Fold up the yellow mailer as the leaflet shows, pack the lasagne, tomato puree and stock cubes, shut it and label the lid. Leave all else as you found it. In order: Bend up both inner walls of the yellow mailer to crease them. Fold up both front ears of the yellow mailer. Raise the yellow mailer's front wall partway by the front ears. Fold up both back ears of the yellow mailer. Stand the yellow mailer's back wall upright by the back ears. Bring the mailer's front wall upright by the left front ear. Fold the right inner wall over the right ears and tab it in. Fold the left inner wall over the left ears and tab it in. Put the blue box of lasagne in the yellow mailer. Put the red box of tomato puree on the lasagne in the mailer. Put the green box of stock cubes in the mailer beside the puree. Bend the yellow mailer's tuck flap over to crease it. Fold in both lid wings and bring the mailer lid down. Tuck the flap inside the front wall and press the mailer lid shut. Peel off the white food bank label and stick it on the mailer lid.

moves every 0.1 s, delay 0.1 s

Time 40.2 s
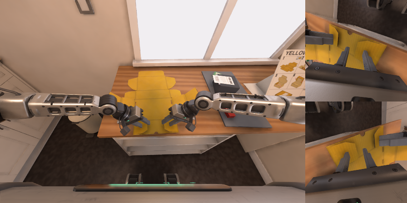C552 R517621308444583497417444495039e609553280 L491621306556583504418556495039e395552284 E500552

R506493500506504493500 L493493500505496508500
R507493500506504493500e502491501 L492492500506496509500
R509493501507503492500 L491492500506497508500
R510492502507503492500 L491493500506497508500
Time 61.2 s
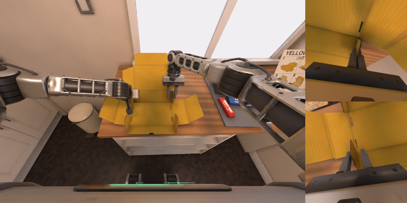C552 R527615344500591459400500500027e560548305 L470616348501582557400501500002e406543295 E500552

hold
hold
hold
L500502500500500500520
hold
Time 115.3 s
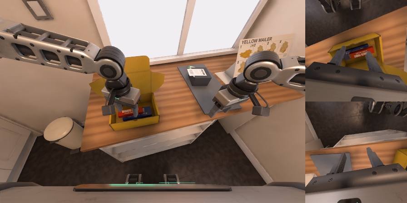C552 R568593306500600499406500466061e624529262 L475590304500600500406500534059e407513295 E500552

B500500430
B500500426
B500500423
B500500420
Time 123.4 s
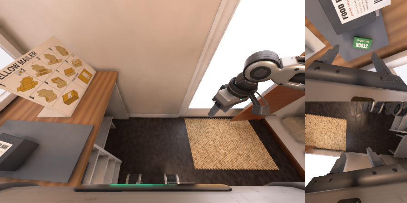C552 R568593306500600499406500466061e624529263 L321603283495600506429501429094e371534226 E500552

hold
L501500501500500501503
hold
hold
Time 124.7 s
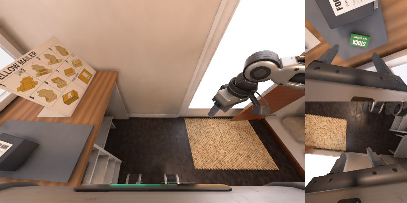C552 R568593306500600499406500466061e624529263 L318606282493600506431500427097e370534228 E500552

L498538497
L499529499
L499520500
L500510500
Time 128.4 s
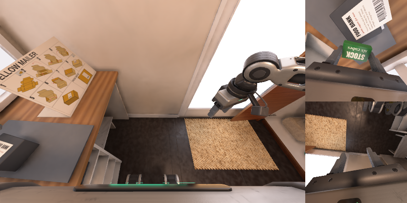C552 R568593306500600499406500466061e624529263 L342597285495600507413499451073e372534216 E500552

L554501510500519499500e501502496
L554501510500518499500e500501500
L554500509500518499500e499499504
L554500509500519499500e498498509
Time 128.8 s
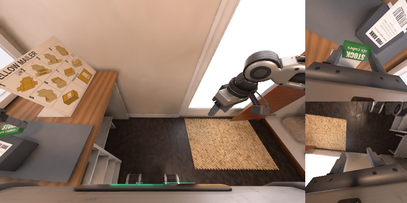C552 R568593306500600499406500466061e624529263 L366597290497600509403499476073e373534213 E500552

L554500510500519499500e497498514
L554501510500518499500e496496518
L553500510500518500500e496496523
L553500509499519500500e495495528
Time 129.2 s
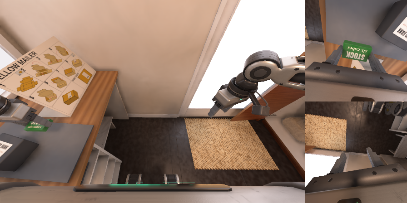C552 R568593306500600499406500466061e624529263 L389597294500600509400499504073e372533218 E500552

L553500510500519499500e497495534
L553500510500518499500
L553500509500518499500
L553500509500518500500
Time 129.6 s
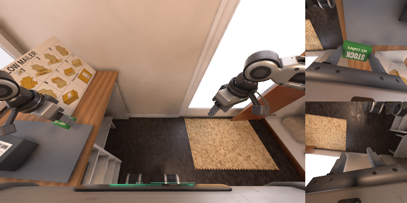C552 R568593306500600499406500466061e624529263 L412597298502600508405500532073e370531233 E500552

L552500509500518500500
L553500509500518499500e514491553
L553500507500519499500e519491554
L553499505500519500500e524492554
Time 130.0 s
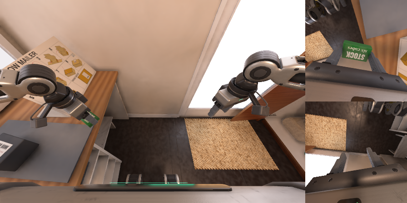C552 R568593306500600499406500466061e624529263 L433597302504600507416500554073e374528255 E500552

L553499502500518500500
L554499501500518499500
L554500501500518499500
L553500501500518500500
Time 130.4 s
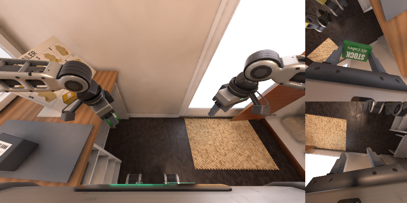C552 R568592306500600499406500466061e624528263 L456596303506600506434500575073e386525278 E500552

L553500501500518500500e544498539
L554500500500519499500e547498534
L554500501500519499500e548500529
L553499501500518500500e551501525
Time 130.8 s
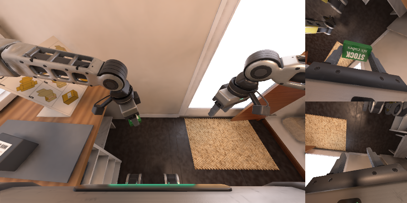C552 R568592306500600499406500466061e624528263 L483596304508600503461500592073e406524296 E500552

L552496501500518500500e550501520
L552493501500518499500e548501515
L550488500500518499500e546497510
L546483500501517499500
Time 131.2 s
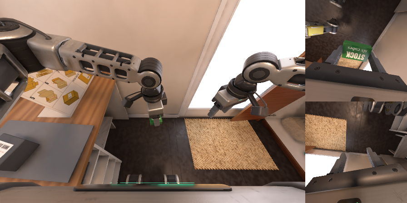C552 R568594306500600499406500466061e624529263 L506596304508600500488501599073e428527305 E500552

L528487500501511500500
L509495500500504500500
hold
hold
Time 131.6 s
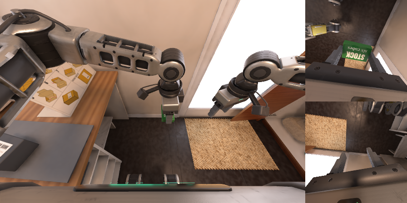C552 R568593306500600499406500466061e624529263 L516591304508600500501500600073e440524307 E500552

hold
hold
B497500501
B489500504
B478500508
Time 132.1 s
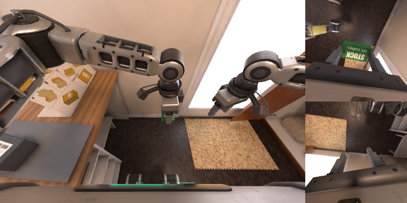C552 R568593306500600499406500466061e624529263 L515591304509600500501500600073e440524307 E500552

B466500512
B456499516
B448499520
B442499522
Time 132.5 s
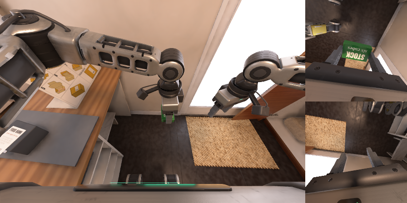C552 R568593306500600499406500466061e624529263 L515591304509600500501500600073e440524307 E500552

L499499500 B438499523
B436498524
R500500500 B435498525
B437499524
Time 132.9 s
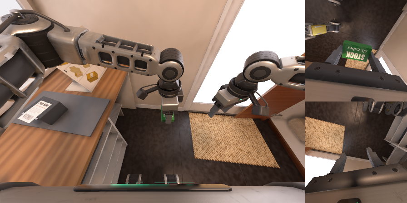C552 R568593306500600499406500466061e624529260 L515591304509600500501500600073e439524303 E500552

B441499522
B447499520
B455499517
B465499513
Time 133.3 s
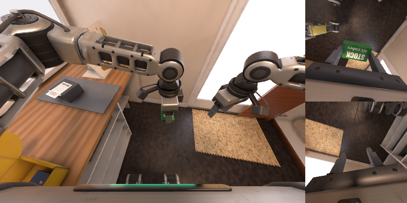C552 R568593306500600499406500466061e624529261 L515591304509600500501500600073e439524304 E500552

B475500509
L501501501 B486500506
B496500504
B501500506
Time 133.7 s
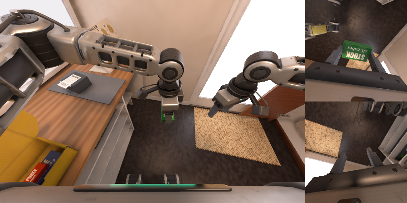C552 R568593306500600499406500466061e624529263 L515591305509600500501500600073e439524307 E500552

B502500513
B502500522
B502500530
B502500538
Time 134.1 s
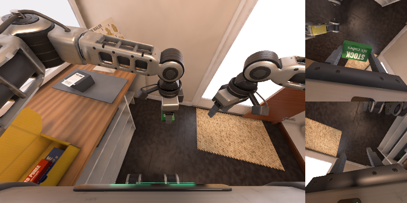C552 R567593306500600499406500466061e624529263 L515591304508600500501500600073e439524307 E500552

L499500500 B502500545
R499500500 L499499500 B502500551
B503501557
B504501563
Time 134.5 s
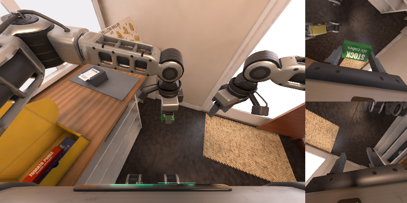C552 R567593306500600499406500466061e624529263 L515591304509600500501500600073e439524307 E500552

B505500567
L499500500500499500500 B505500571
R500500500 B504500575
B504500579
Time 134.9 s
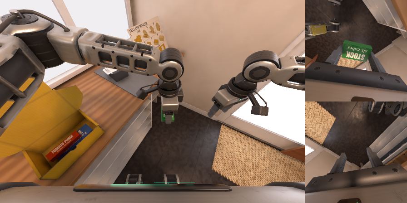C552 R567593306500600499406500466061e624529263 L515591304509600500500500600073e439524307 E500552

B505500581
B506501582
B506501582
B505500582
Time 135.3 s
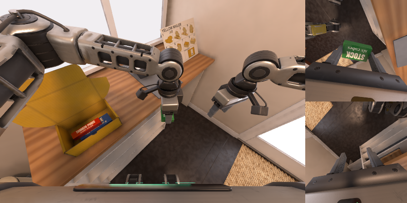C552 R567593306500600499406500466061e624529263 L515591304509600500500500600073e439524307 E500552

B505500581
B505501580
B505501577
B504500574
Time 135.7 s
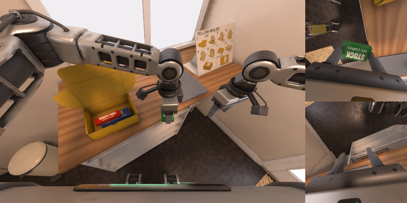C552 R567593306500600499406500466061e622529267 L515591304509600500500500600073e436524305 E500552

B504500570
B504500565
B504500560
B503500555
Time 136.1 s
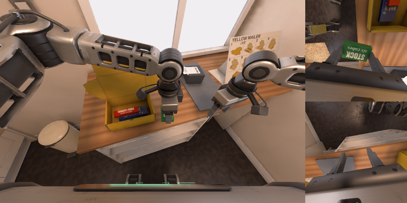C552 R567593306500600499406500466061e623529267 L515591304509600500500500600073e437524306 E500552

L501500500 B503500548
B503500541
R501500500 B502500534
B502500527
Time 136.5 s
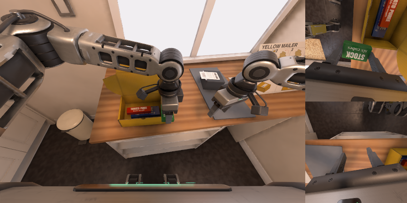C552 R567593306500600499406500466061e624529263 L515591304509600500500500600073e439524307 E500552

B501500519
B501500511
R501500499 L501500500500501500500
hold
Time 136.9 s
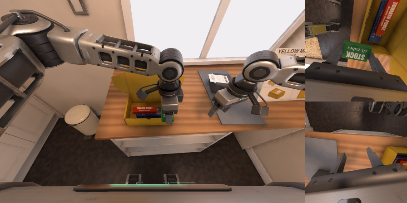C552 R567593306500600499406500466061e624529263 L515591304509600500500500600073e439524307 E500552

hold
hold
L497508517
L495516533500499500500
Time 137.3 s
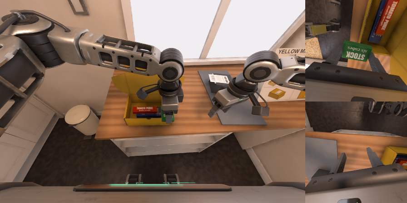C552 R568593306500600499406500466061e624529263 L515591304509600500501500600073e439524307 E500552

L494520539500498500500
L494520538
L495525532500499500500
L497532524
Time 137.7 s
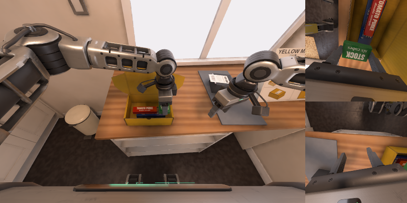C552 R568593306500600499406500466061e624529263 L513599320509600500499500600073e439530307 E500552

L499538513e507519499
L500540504e506519498
L500533500e505516498
L500523500
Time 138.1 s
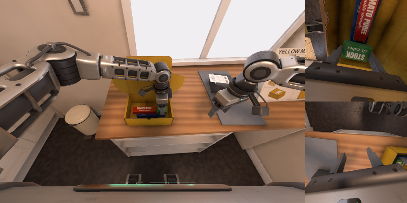C552 R568593306500600499406500466061e624529263 L512612326508600499499501600073e441539307 E500552

L500511500
L500503500501500500515
L500501500
hold
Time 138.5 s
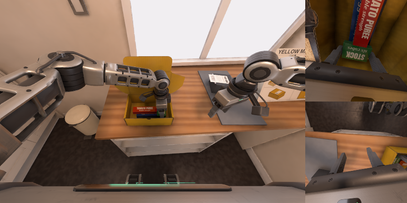C552 R568593306500600499406500466061e624529263 L512621327508600500499500600088e442542306 E500552

hold
hold
hold
R495495505501493502500 L500481500
R489489509503486504497 L500463500
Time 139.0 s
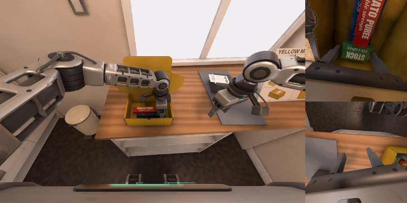C552 R567593306500600499407500464061e624529263 L512620326508600500499500600088e442542306 E500552

R486487511504484505500 L500456501
R487488511503484505497 L499457500e495475502
R487488510503484505500 L495457500e490474501
R487487510504484506500 L489457499499500499497e482476498
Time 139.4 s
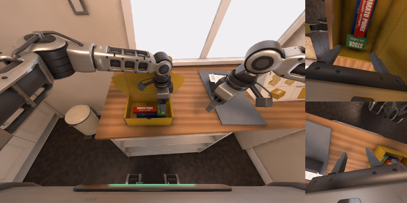C552 R562587311492600503418495443055e623527265 L512601326509600501499499600088e439532307 E500552

R487487511504484506500 L476461498499500497497
R487488511503484505495 L465467497500500497494
R486487511503484505500 L460470497500500496500
R486487510503484505500 L459471497499500496493
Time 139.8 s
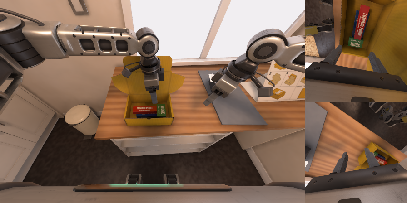C552 R556582315483598505435493424050e622527267 L500585325513599501499500600079e427524305 E500552

R487488511503484505500 L458472497499500496500
R487488512504484505495 L458472497499500496493e459488478
R487488514504484505500 L458471497499500496500e462490476
R487489516503484505500 L459471497500500497493e463495474
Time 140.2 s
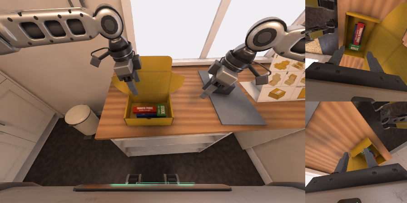C552 R550576320474596505456493410045e620526271 L482572324519598500499501600065e407520296 E500552

R487489519503484505500 L458472497500500497500e467496473
R487489523503484505496 L459471498499500496493e470495472
R487490530503484505500 L461469500499500496500
R487492538504484505500e480498524 L467469506499500495492
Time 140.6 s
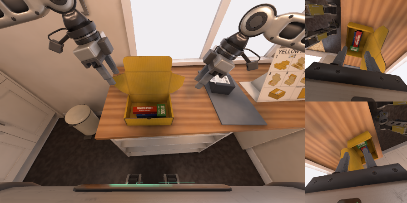C552 R544571330466594502480494402041e616525278 L464559323525597499499501600051e392517284 E500552

R488494543504485505500e475497527 L491475520499500496500
R490494544503487504500 L516482532500500496497
R494497528502492503500 L533489537500500497500
R498500509 L538495536
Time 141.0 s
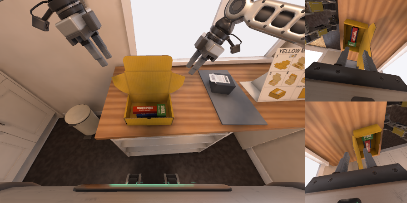C552 R539568347460591498501498400041e605524289 L463548333532595499499502600040e392515284 E500552

L540497534500500499500e540493528
R501500500 L537497532500500498500e539492523
L523499521e525496513
Le508501504
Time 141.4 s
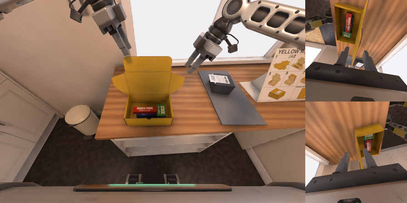C552 R539569348459591498502499400041e603525291 L478547347534594498499503600040e409513296 E500552

hold
L500500499
R499502500 L502503500
R494513500 L505514500
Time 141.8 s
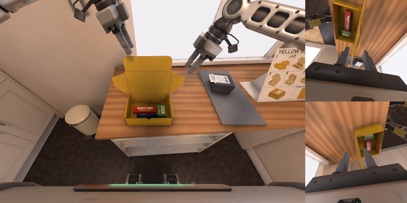C552 R539569348459591498502499400041e603525291 L479548347534594498499502600040e412513298 E500552

R488526500500499500491 L508526500500500500492
R485532500 L510532500
R486530500 L510530500
R492518499 L506518500
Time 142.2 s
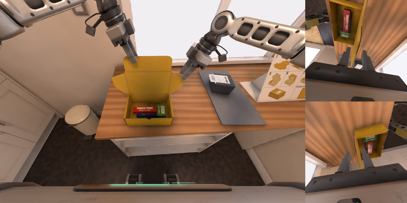C552 R534579348459591498503498400032e602529292 L483559347534594498499502600032e412517299 E500552

L503506499
hold
R500499500501500500492 L500500500500499500492
hold
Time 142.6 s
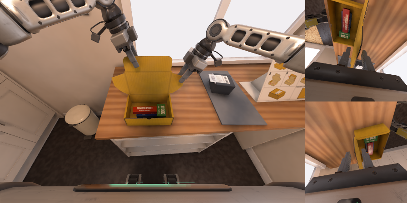C552 R533582348459591498503499400032e601531293 L484562347534594498499502600032e413520299 E500552

R500500501500500500500
hold
R500500500
hold
R500500500500500500476 L500500500500500500476
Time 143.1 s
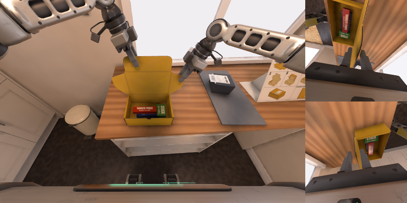C552 R533582348459591498503499400024e601531293 L484562347534594499498502600024e413520299 E500552

hold
R500500500
hold
hold
hold
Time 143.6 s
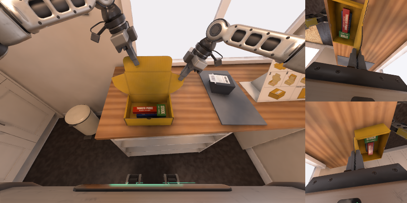C552 R533582348459591498503499400001e601531293 L484562347534594499498502600002e413520299 E500552

hold
hold
L500500501
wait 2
L500500501500500500500
hold
L500500500501500500500
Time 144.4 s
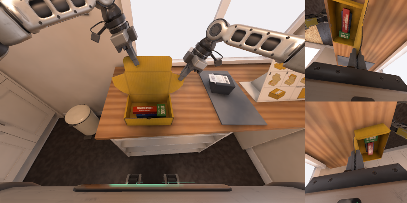C552 R533582348459591498503499400001e600531293 L484562347534594498498503600002e413520300 E500552

L500500498508500500500e490494494
L500500495515500500500
L500501494518500500500
R500500500 L500501494519500500500
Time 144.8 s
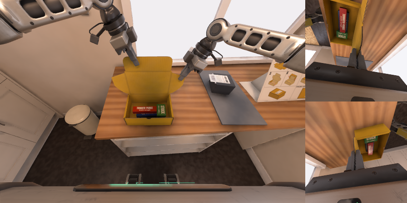C552 R533582348459591498503499400001e601531293 L484561346534594509498491600002e409518297 E500552

L500502495519500500500
L500502495519500500500
L500503495519500500500
L499503495519500500500
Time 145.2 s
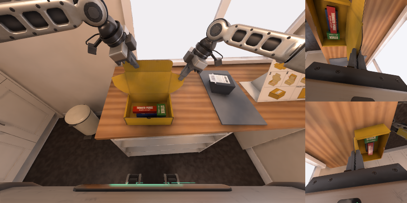C552 R533582348459591499503500400001e601531293 L484562344534588535498464593002e401518292 E500552

L499504496518500501500
L499504496518500501500
L499505496519500501500
L500505497519500501500
